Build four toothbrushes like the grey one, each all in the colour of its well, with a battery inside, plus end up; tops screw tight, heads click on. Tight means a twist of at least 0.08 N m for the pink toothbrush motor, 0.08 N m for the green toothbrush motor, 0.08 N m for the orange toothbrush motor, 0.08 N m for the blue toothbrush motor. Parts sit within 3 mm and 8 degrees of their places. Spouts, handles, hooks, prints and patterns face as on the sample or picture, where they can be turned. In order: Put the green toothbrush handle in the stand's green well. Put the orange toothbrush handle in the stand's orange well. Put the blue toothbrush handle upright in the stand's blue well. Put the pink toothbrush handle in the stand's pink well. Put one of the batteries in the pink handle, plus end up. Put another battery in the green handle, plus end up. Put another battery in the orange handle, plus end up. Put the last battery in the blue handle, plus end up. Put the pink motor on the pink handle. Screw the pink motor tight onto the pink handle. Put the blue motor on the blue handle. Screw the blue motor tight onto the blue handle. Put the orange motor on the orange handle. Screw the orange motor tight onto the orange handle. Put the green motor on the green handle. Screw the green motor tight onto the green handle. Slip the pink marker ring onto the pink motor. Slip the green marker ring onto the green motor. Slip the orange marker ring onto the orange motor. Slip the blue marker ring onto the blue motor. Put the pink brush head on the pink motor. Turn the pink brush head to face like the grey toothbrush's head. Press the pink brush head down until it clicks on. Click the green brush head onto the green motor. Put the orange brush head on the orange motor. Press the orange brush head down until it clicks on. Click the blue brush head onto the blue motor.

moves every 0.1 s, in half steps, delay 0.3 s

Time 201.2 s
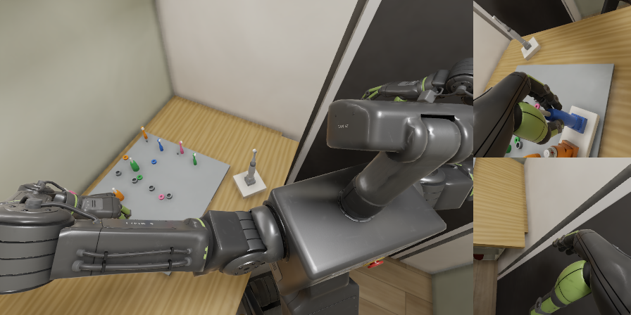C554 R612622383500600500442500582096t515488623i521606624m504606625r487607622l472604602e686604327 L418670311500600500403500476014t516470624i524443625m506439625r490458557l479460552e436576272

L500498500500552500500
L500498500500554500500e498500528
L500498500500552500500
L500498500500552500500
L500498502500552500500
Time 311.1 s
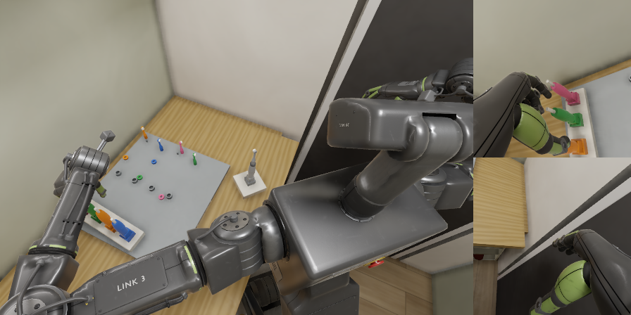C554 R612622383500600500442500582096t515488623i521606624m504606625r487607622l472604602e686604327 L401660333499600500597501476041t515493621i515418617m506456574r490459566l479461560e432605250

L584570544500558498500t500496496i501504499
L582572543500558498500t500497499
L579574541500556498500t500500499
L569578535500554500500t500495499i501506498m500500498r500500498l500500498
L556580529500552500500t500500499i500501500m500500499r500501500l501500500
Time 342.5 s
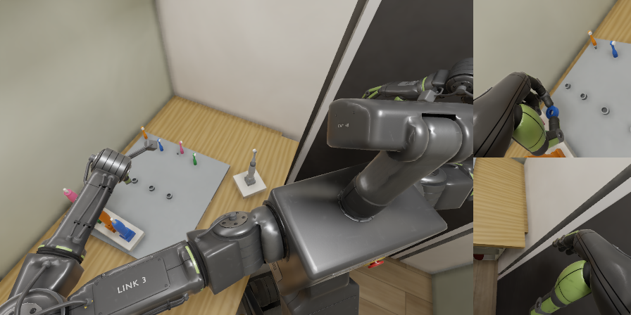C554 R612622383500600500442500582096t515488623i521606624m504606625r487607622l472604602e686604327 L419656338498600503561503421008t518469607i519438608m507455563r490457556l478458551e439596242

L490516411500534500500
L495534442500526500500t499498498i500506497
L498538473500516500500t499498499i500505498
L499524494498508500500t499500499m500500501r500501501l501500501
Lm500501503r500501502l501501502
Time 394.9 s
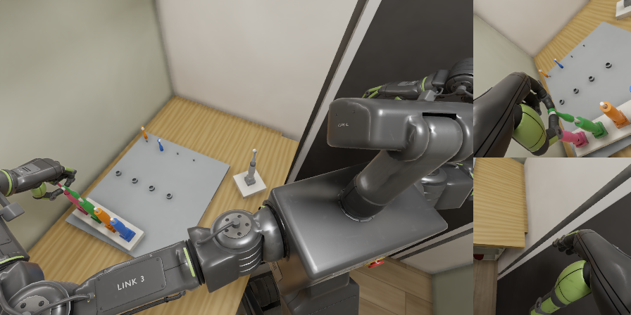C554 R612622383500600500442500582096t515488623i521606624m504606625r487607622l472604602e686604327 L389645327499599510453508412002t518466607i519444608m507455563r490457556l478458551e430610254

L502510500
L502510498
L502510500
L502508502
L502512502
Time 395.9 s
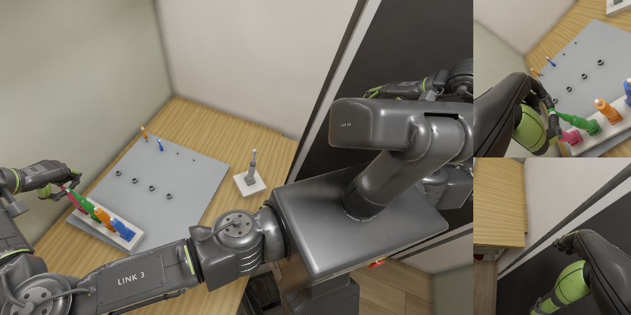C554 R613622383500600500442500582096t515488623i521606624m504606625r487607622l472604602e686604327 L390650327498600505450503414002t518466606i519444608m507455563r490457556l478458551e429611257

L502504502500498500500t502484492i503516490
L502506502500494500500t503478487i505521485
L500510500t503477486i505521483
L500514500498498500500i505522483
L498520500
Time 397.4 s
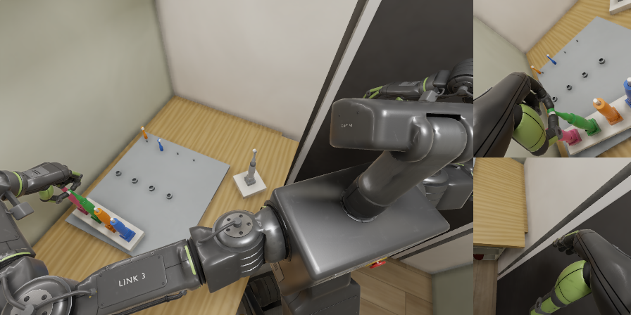C554 R613622383500600500442500582096t515488623i521606624m504606625r487607622l472604602e686604327 L390651327499600505452504412002t518466606i519444608m507455563r490457556l478458551e429611256

L502506500
hold
hold
L498512500t503475483i505524482
L498516500t504474482i506525481
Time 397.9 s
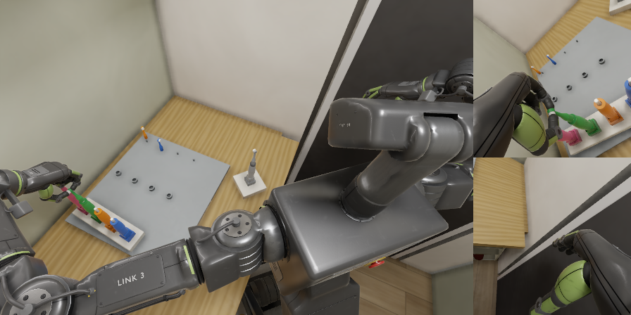C554 R613622383500600500442500582096t515488623i521606624m504606625r487607622l472604602e686604327 L390651327499600505452504412002t518466606i519444608m507455563r490457556l478458551e429611256

L498522498
L496528497
L496532497
L494534499
hold
hold
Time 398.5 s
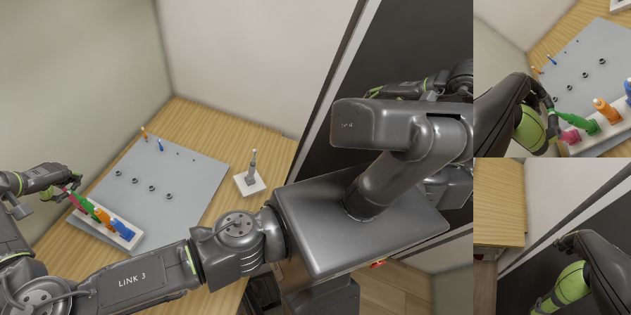C554 R613622383500600500442500582096t515488623i521606624m504606625r487607622l472604602e686604327 L390651327498600506453504412002t518466606i519443608m507455563r490457556l478458551e430610255

hold
L497522495
hold
L496514499
L498500502
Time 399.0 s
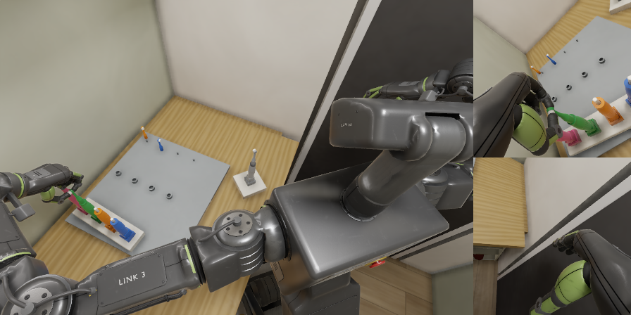C554 R613622383500600500442500582096t515488623i521606624m504606625r487607622l472604602e686604327 L390653327499600506452505412000t519464604i519443607m507455563r490457556l478458551e430610255

L497494504
L500494502
hold
hold
hold
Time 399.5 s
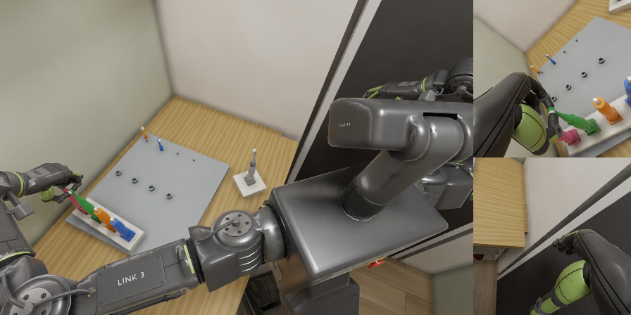C554 R612622383500600500442500582096t515488623i521606624m504606625r487607622l472604602e686604327 L389652327499600505452504412000t519464605i518443608m507455563r490457556l478458551e429611256

hold
hold
hold
hold
L500496500t501485491i503515491
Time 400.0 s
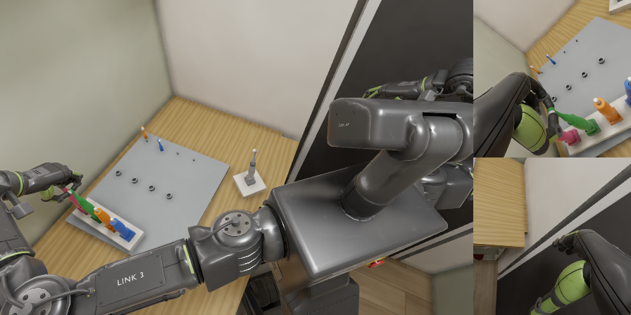C554 R612622383500600500442500582096t515488623i521606624m504606625r487607622l472604602e686604327 L390652327499600505452504412000t519464606i518444608m507455563r490457556l478458551e430610256

Lt500499499i500502499
Lt500502500i500498500
Lt500504500i499496500
Lt500508500i499490499m500501502r500501502l500501501
L504492503t499511501i499489499m500501506r500502504
L503474505500496502500t498505500i499493499m500502507r500504505l501502505
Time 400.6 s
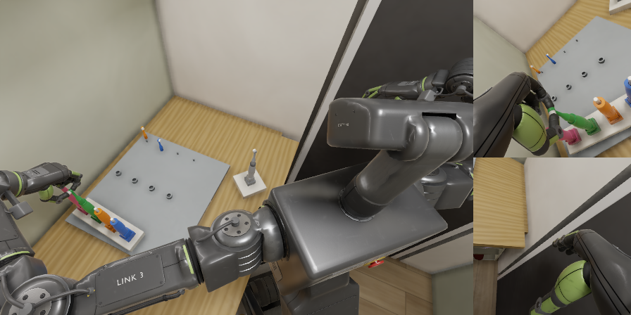C554 R612622383500600500442500582096t515488623i521606624m504606625r487607622l472604602e686604327 L389652327499600505452503412004t519467606i518441608m507455563r490457556l478458551e429611256

L504456513500492502500i500498500m500501507r500502506l500500504
L508460540500484502500m499500506r500500504l500501503
L515480573500478502500r500499503l500500502
L520504600501472504500r500500502
L522522617501466506500r500500502l501500502
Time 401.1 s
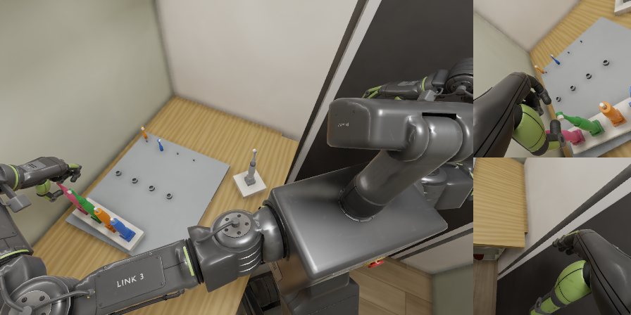C554 R612622383500600500442500582096t515488623i521606624m504606625r487607622l472604602e686604327 L390645331497600504458503409015t517474606i517432608m507457572r490460563l478460556e429611257

L521532621501464506500r500500502
L523536621501464506500l500500502
L523538621501466508500
L523538621499466508500
L521538621499464506500l501501501e497526595
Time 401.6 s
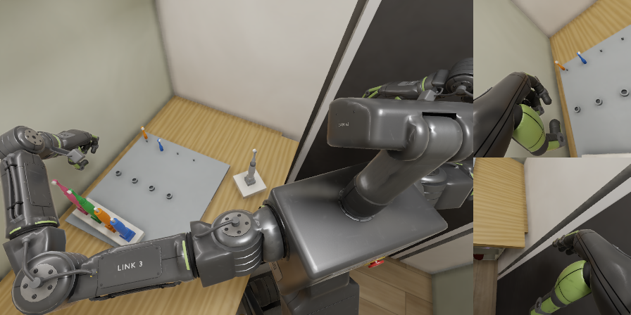C554 R612622383500600500442500582096t515488623i521606624m504606625r487607622l472604602e686604327 L395650360492600503487502401015t517474606i517432608m506457574r490460566l479460558e426616270

L521538621499464506500e504520604
L521536621499464508500
L521538621499464508500
L522544617499464508500
L521552611497464508500
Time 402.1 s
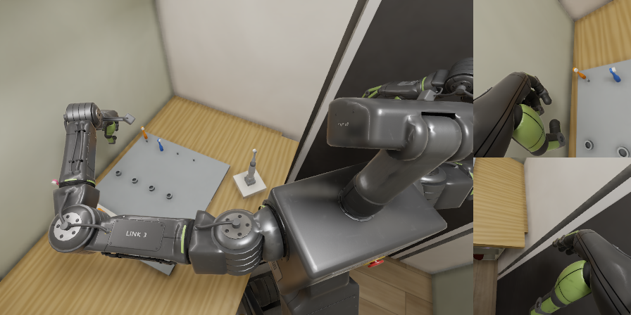C554 R612622384500600500442500582096t515488623i521606624m504606625r487607622l472604602e686604327 L401661393487599498519500402015t517474606i517432608m506457574r490460566l479461560e426623297

L517568596497466506500
L513582573497468506500
L506578541497474506500
L501560516499482504500
L498534500
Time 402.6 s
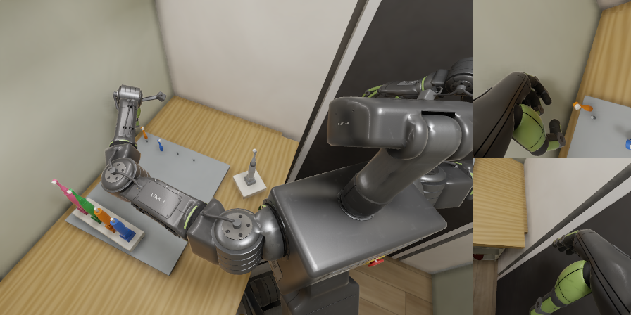C554 R612622384500600500442500582096t515488623i521606624m504606625r487607622l472604602e686604327 L406677420485598491549499413015t517474606i517432608m506457574r490460566l479461560e440629328

L499512496500498502500
hold
hold
hold
hold
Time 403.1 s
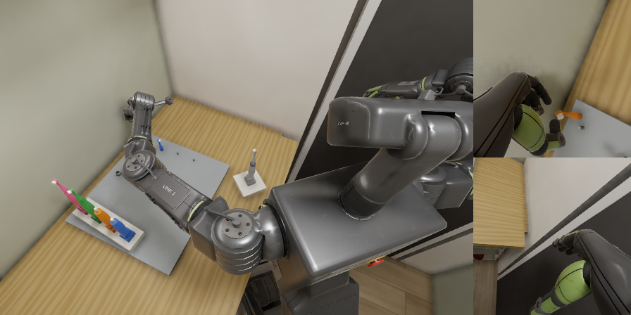C554 R612622384500600500442500582096t515488623i521606624m504606625r487607622l472604602e686604327 L406685423484598489556500417015t517474606i517432608m506457574r490460566l479461560e444632333

hold
L499498496
hold
L501498496
hold
hold
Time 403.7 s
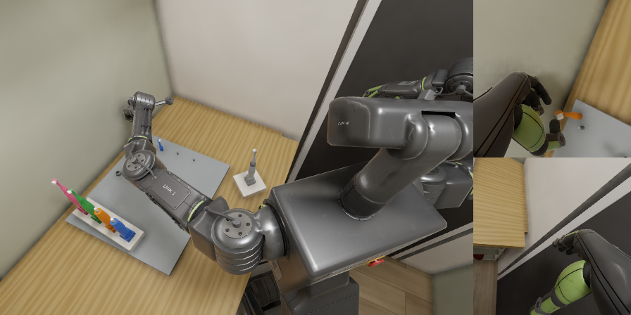C554 R612622384500600500442500582096t515488623i521606624m504606625r487607622l472604602e686604327 L406685423484598489556500417015t517474606i517432608m506457574r490460566l479461560e444632333

L498508498500502500500t500495500i500505500
L500516498500504500500
L502520498i500505500
L502516498i501505500
L500510498t500499500i500505500
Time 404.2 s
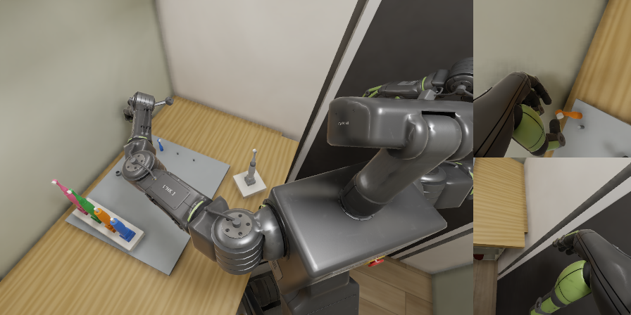C554 R612622384500600500442500582096t515488623i521606624m504606625r487607622l472604602e686604327 L406687422483598489555500416012t517472606i517434608m506457574r490460566l479461560e444633333

Lt500503500i500505500
L500498498t500504500i500505500
Li501505500
Li501506500
Li501506499
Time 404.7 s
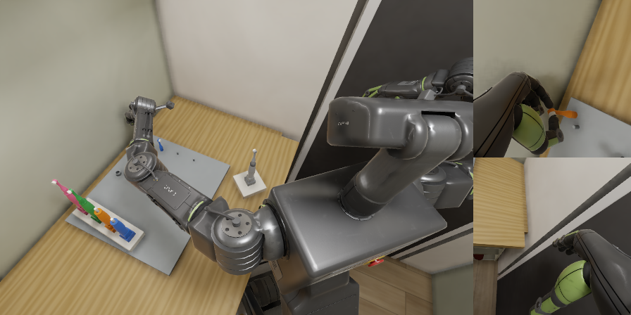C554 R612622384500600500442500582096t515488623i521606624m504606625r487607622l472604602e686604327 L406690423483598489554500416006t517470606i518441608m506457574r490460566l479461560e445634333

Lt500498500i500502499
Lt501492498i501505497m500500499r500500498l500499498
Lt502487496i502508494m501500497r500500497l500500497
Lt501487494i502512492l501500497
L500494498i501513491m500500497r500500497l501500497
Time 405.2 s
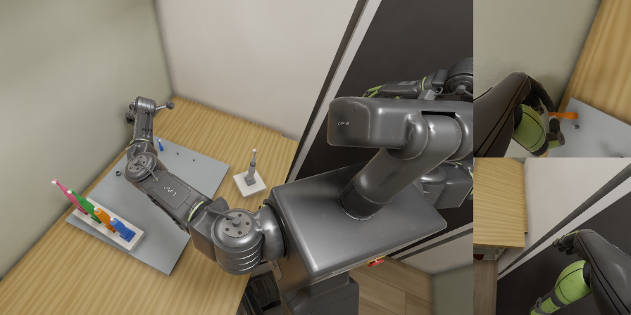C554 R612622384500600500442500582096t515488623i521606624m504606625r487607622l472604602e686604327 L406690423483598489554500416005t517472606i519447608m506457574r490460566l479461560e445634333

L501472494500504500500t500488493i500515490m500500497r500500497
L500444488500508500500t500489494m500500497l500500498e475472476
L499426457500516500500m500500497r500500497l500500498
L498422425500522500500
L496434398500524498500m500500497r500499497l500499498
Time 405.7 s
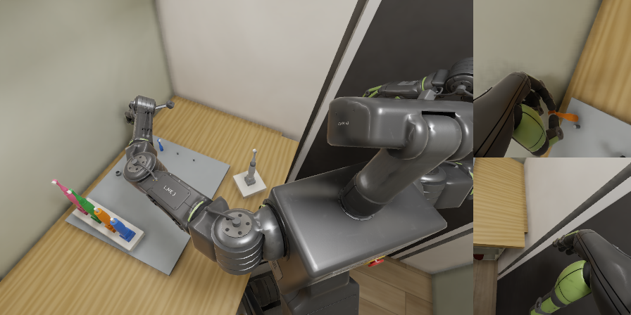C554 R612622384500600500442500582096t515488623i521606624m504606625r487607622l472604602e686604327 L407686422483598489553500415001t518467607i519445609m506457569r490460561l479461555e442631331

L496446386500526498500
L497452380498528500500
L499454380498528500500m500499498r499499498l500499498
L499456380498526498500
L498456382498526498500
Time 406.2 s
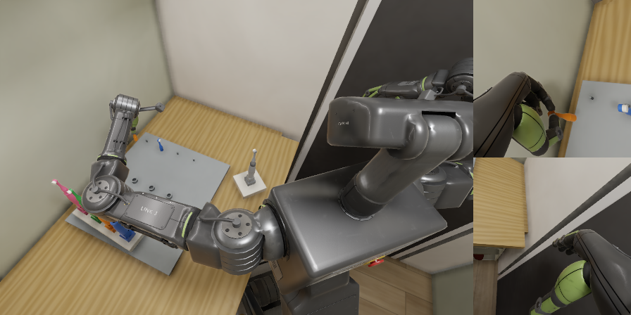C554 R612622383500600500442500582096t515488623i521606624m504606625r487607622l472604602e686604327 L406669399481598493534500406001t518467607i518445610m507457565r490459558l479460553e427625300

L499456380498528498500m500499499r500498499l500499499
L499454380498528498500
L497454378498526500500
L497454380500526500500e533460392
L498456382500528498500e540470403
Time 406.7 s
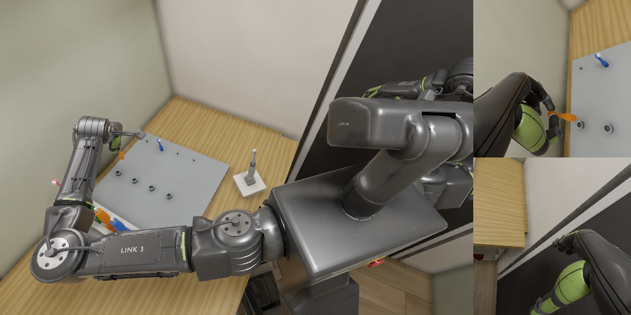C554 R612622384500600500442500582096t515488623i521606624m504606625r487607622l472604602e686604327 L405657368479598497509499400002t518467607i518445610m507455563r490457556l478458551e426615267

L498456384498528498500
L496462386498526500500
L497468394500524500500
L496488420500518498500
L496504447498512498500
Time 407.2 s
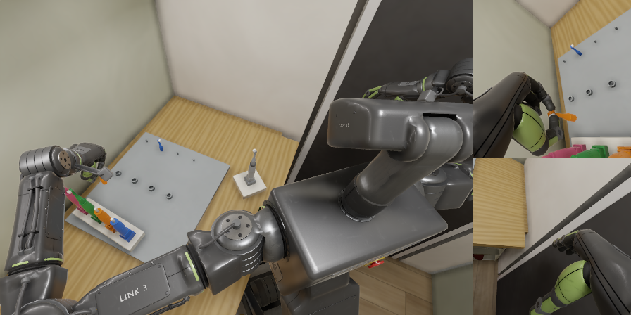C554 R612622383500600500442500582096t515488623i521606624m504606625r487607622l472604602e686604327 L404646336479598502485499401002t518467607i518445610m507455563r490457556l478458550e437607241

L498508475
hold
hold
hold
hold
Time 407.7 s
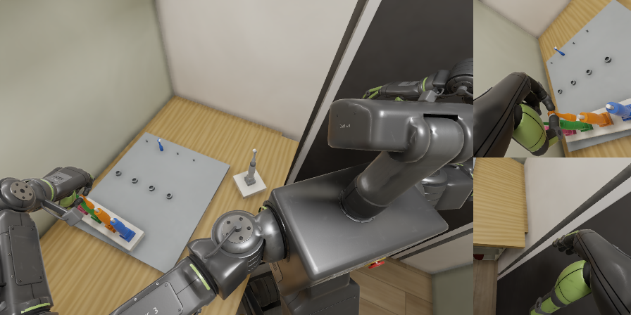C554 R612622383500600500442500582096t515488623i521606624m504606625r487607622l472604602e686604327 L404645320480598505473499404002t518467607i518445610m507455563r490457556l478458550e443606233

hold
hold
L499498504t499489493i504516488
hold
L501500504
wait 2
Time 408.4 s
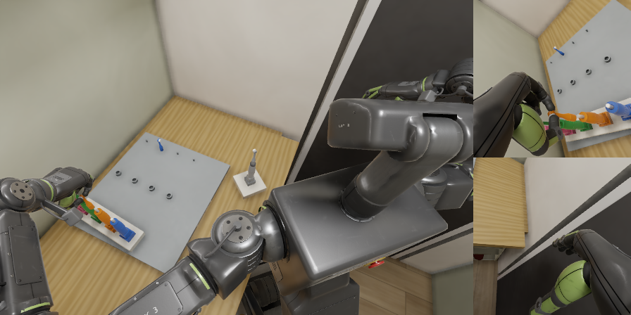C554 R612622383500600500442500582096t515488623i521606624m504606625r487607622l472604602e686604327 L403645320480598504473499404002t518467607i518445610m507455563r490457556l478458550e442606234

L500500500500502498500
L500502500501508494500
L500506502502512490500
L502508502502512488500
L502508502502508490500
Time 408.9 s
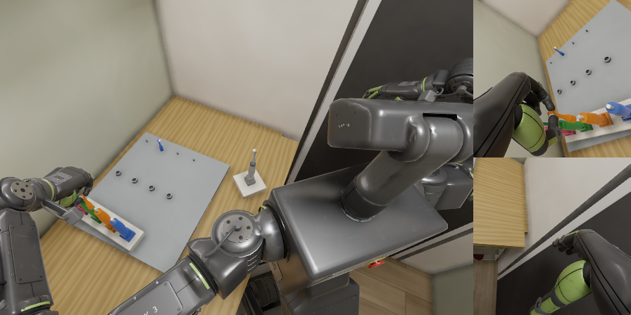C554 R612622383500600500442500582096t515488623i521606624m504606625r487607622l472604602e686604327 L403645320481598505472499404002t517467607i518445610m507455563r490457556l478458550e442607234

L502508502501504496500
L502510500
L500516500
L500520500
L498500502500500500500t500490495
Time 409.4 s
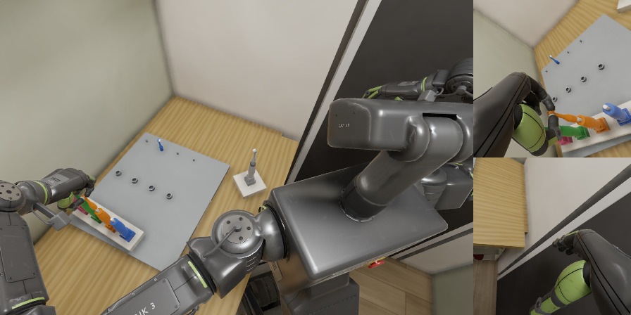C554 R612622383500600500442500582096t515488623i521606624m504606625r487607622l472604602e686604327 L404646321488599508465503406002t517467607i518445609m507455563r490457556l478458550e441608236

L495490503500500500500
hold
hold
hold
hold
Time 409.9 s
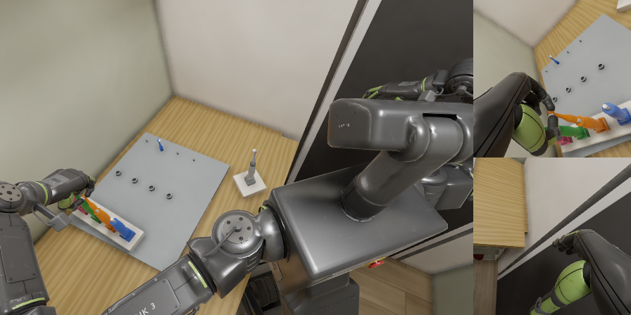C554 R612622383500600500442500582096t515488623i521606624m504606625r487607622l472604602e686604327 L404647321489599507465503407002t516467607i518445609m507455563r490457556l478458550e440608236

L502494500
L502490500
hold
L500496502
hold
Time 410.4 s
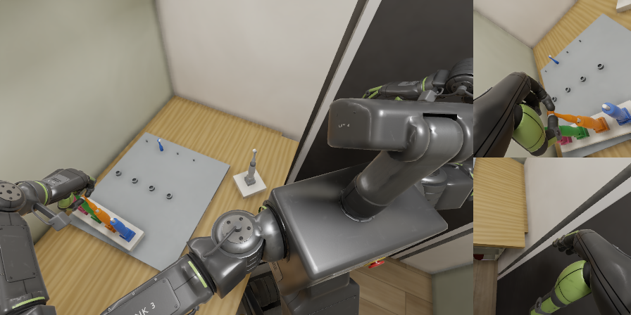C554 R612622383500600500442500582096t515488623i521606624m504606625r487607622l472604602e686604327 L404646320488599507465503406002t516467607i518445609m507455563r490457556l478458550e441608236

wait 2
L500498500504498501500
L500500500508496503500
L500506500
L502510500502498500500
L502510500
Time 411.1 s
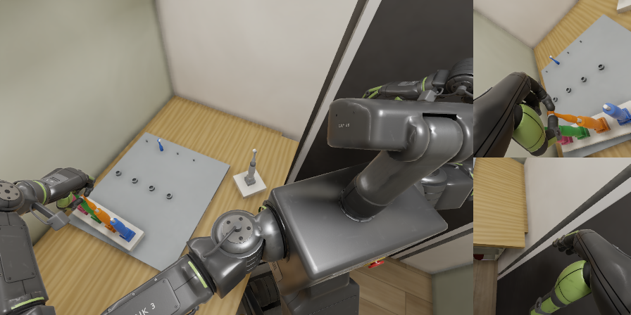C554 R612622383500600500442500582096t515488623i521606624m504606625r487607622l472604602e686604327 L404646320488599509466504406002t516467607i518445609m507455563r490457556l478458550e442608235

L500510502
L500510502
L500512502
L500516502
hold
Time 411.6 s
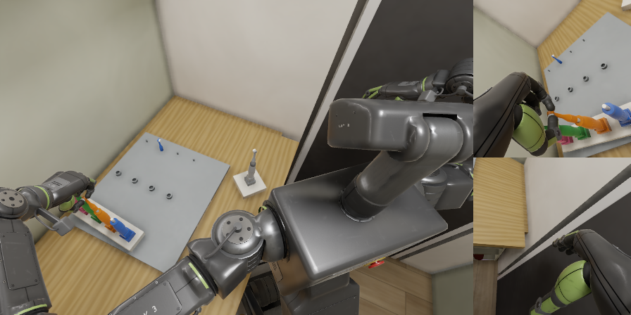C554 R612622383500600500442500582096t515488623i521606624m504606625r487607622l472604602e686604327 L404648320487599511467506406002t516467607i518445609m507455563r490457556l478458550e442608234

L500508502
hold
hold
L500504502t501494497i503512492
Lt500498499i501503498
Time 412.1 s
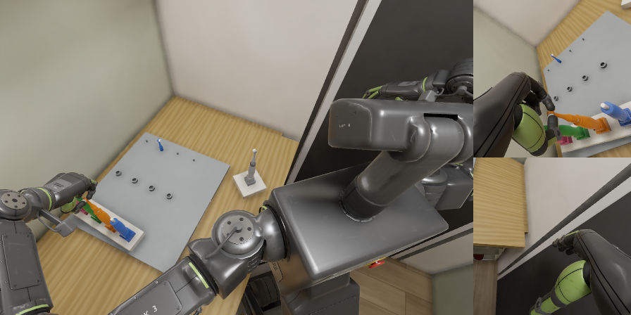C554 R613622383500600500442500582096t515488623i521606624m504606625r487607622l472604602e686604327 L404650320487599511467506406002t516467607i518445609m507455563r490457556l478458550e442608234

L497504504493500493500t500502500i500499500
L497504504488500486500t500504501i500496500
L497504506485500481500t500508500i499491499m500500501r500501501l500500501
L497502506486500484500t500513500i498483498m500501505r500502504l500502504
L499500504491504491500t500507500i498489499m500501506l501503504
L502496502496508497500t501501500m500500506r500502506l500501504
L502496500498510500500m500500506r500500504l501500502
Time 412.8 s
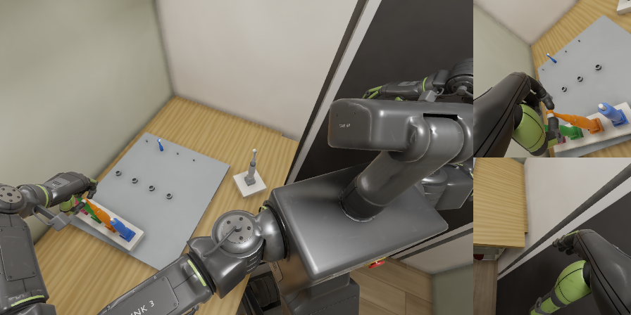C554 R612622383500600500442500582096t515488623i521606624m504606625r487607622l472604602e686604327 L404650320497600503467502405011t516472607i518438609m507455563r490457556l478458551e438608239

L502498500500510500500i500501500m500501505r500500504l500500502
L502500502500506500500m500501504r500500502
Lr500500502l500500502
Lr500500502
Ll501500502
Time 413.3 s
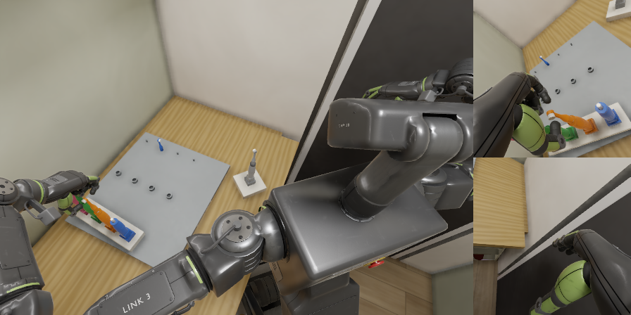C554 R612622383500600500442500582096t515488623i521606624m504606625r487607622l472604602e686604327 L404650320500600500461500408018t517476607i517430608m507457573r490459563l478460556e437608242

L500498500t501496500i501505500r500501501l501501502
L498496498500504500500
L497492495500506500500t501496500i501505500
Li500505500
Lt499498500i500505500
Lt499498500i500505500
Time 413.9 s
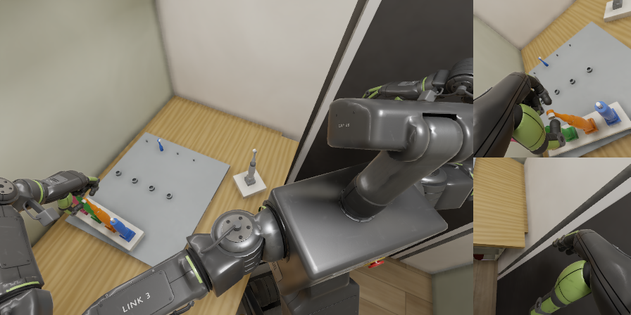C554 R612622383500600500442500582096t515488623i521606624m504606625r487607622l472604602e686604327 L403650320500600500459500409012t518472607i518435608m507457574r490460566l479461559e436609242

Lt500497500i501505500
Lt500497500i501505500
Lt500496500i501505500
Lt500496499i500505499
Lt500499498i500502498
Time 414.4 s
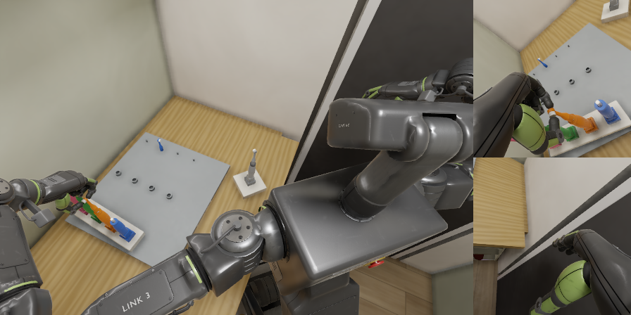C554 R612622383500600500442500582096t515488623i521606624m504606625r487607622l472604602e686604327 L403650320500600500458500409005t517469607i518442608m507457574r490460566l479461559e436609242

L502498502500504500500t501497497i501504497m500500498r500499498l500499499
L502498502500508500500t501494496i501507495m500500497r500500497l501500497
L500498502500508500500t501493497m500500497
L500498502500508500500t500493497i501509496m500500497r500500497l501500497
Li502509496m500500497r500500497
